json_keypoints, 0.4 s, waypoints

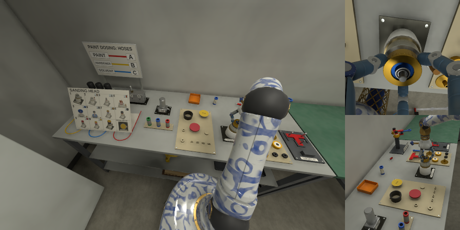R 536 -184 995, -1 0 -100, -39 -92 0, 52, tips 0 -34 146, 30 16 146, -29 18 146. Base. Head 9 47. Camera 19 162 1562, 67 10 -73, 15 -99 0
{"arm": {"points": [536.9, -184.1, 1114.8, 550.2, -151.2, 994.6, 521.9, -217.6, 995.0], "thumb": [0.0, -34.2, 145.8], "index": [30.5, 15.9, 145.8], "middle": [-28.7, 17.8, 146.0]}, "base": [0.0, 0.0, 0.000], "head": [0.149, 0.822]}

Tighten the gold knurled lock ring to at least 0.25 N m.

{"arm": {"points": [537.0, -183.6, 1115.7, 555.6, -163.2, 995.5, 517.0, -205.7, 996.0], "thumb": [0.0, -20.0, 141.2], "index": [9.1, 8.5, 138.8], "middle": [-11.7, 3.3, 138.9]}, "base": [0.0, 0.1, 0.000], "head": [0.146, 0.820]}
